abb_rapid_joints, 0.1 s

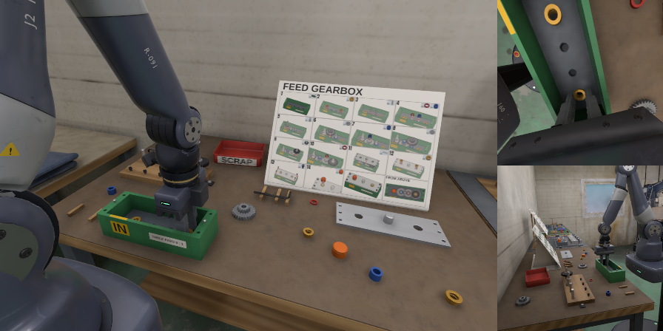R joints 12 29 126 0 25 78, 321 -53 30, 0 0 -100, 100 1 0, 21. Torso joints 542. Base. Camera -19 -273 394, 85 24 -48, 28 -96 2
MoveAbsJ [11.6,28.8,125.9,0.1,25.0,77.7], vmax, fine, tool0;
g_MoveTo 21.3;
Set_torso [541.7];
Set_base [0.0,0.0,0.0];

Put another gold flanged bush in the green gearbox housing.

MoveAbsJ [11.6,29.1,125.9,0.0,24.8,77.9], vmax, fine, tool0;
g_MoveTo 32.3;
Set_base [0.3,0.1,0.0];
